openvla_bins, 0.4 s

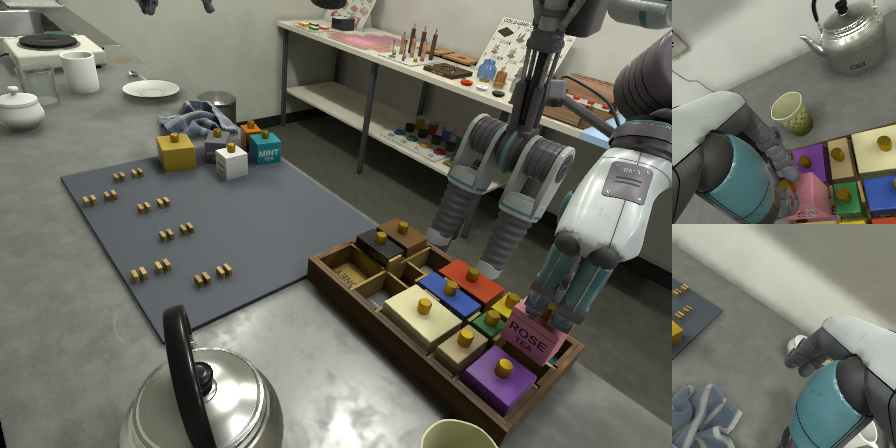R -358 -499 974, -10 82 56, -76 30 -57, 119, tips 21 -14 152, 30 130 154, 6 130 155. L 233 84 461, -10 83 55, 50 -44 75, 7, tips 21 -42 153, 34 -69 154, 9 -70 155. Base. Camera 1339, 10 -82 -56

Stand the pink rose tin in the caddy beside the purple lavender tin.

128 128 128 128 128 128 255 128 128 128 128 128 128 128 128 128 126 139 135 127 126 127 0 128 128 128 128 128 128 128 128 128 128 128 128
